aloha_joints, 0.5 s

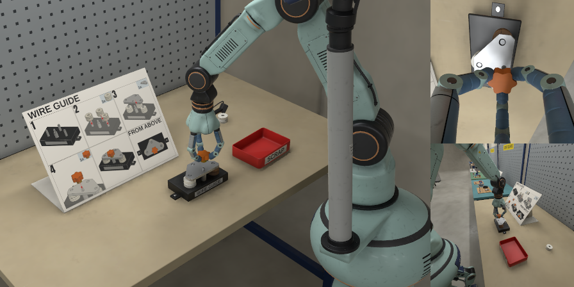R joints -18 19 115 -3 40 -130, 405 135 116, 0 1 -100, -87 49 0, 26, tips 0 -21 147, 19 10 146, -18 10 146. Torso joints 289. Base. Camera -558 1183 1046, 56 -64 -53, -76 -66 -1
[-0.311, 0.326, 2.001, -0.050, 0.695, -2.276, 0.18, 0.000, -0.021, 0.147, 0.019, 0.010, 0.146, -0.018, 0.010, 0.146, 0.289, 0.000, 0.000, 0.000]

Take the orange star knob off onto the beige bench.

[-0.120, 0.435, 1.846, -0.014, 0.737, -2.577, 0.07, 0.000, -0.011, 0.143, 0.008, 0.005, 0.141, -0.007, 0.004, 0.141, 0.289, 0.000, 0.000, 0.000]
